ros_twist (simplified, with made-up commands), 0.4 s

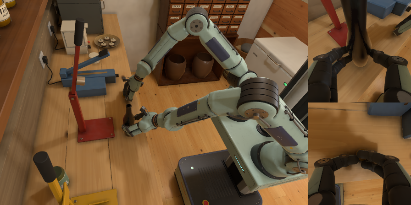R 649 -461 7, 40 -12 -91, -11 -99 9, 0, tips 0 -13 155, 15 2 157, -15 14 157. L 662 -174 93, 57 -51 -64, -67 -75 0, 51, tips 0 38 177, 15 -38 178, -15 -33 178. Camera 756 436 909, -22 -65 -72, -97 23 9

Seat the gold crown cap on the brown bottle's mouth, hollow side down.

right_twist: {linear: {x: 0.000, y: 0.000, z: 0.005}, angular: {x: 0.00, y: 0.00, z: 0.00}}
right_gripper: {position: 0.004}
right_thumb: {thumb_x: 0.000, thumb_y: -0.009, thumb_z: 0.009}
right_index: {index_x: 0.000, index_y: 0.028, index_z: 0.008}
right_middle: {middle_x: 0.000, middle_y: 0.002, middle_z: 0.007}
left_twist: {linear: {x: 0.001, y: 0.000, z: 0.004}, angular: {x: 0.00, y: 0.00, z: 0.00}}
left_gripper: {position: 0.037}
left_thumb: {thumb_x: 0.000, thumb_y: 0.000, thumb_z: 0.000}
left_index: {index_x: 0.000, index_y: 0.000, index_z: 0.000}
left_middle: {middle_x: 0.000, middle_y: 0.000, middle_z: 0.000}
